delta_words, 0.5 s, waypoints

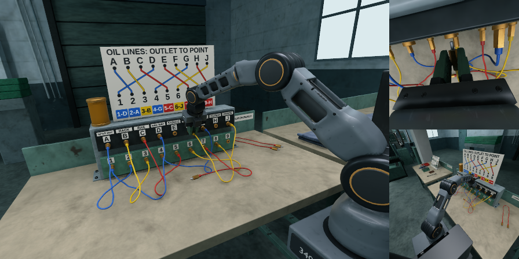R -26 278 859, -17 91 38, 92 0 39, 15. Base. Camera 452, -2 30 95, 100 5 0

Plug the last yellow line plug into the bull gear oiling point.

R left 5 up 1 away 12 close 15 B500500500
